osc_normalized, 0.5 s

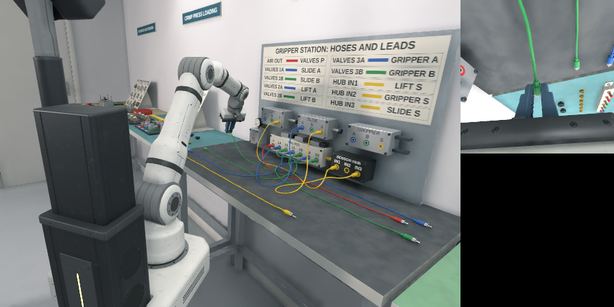R 734 39 111, 37 33 -87, -66 75 0, 11. Base. Camera -528 -422 408, 90 32 -30, 34 -94 2

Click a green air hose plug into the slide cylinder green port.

[-0.375, -0.476, 0.284, 0.001, 0.002, -0.542, 1.00, 0.000, 0.000, 0.000]
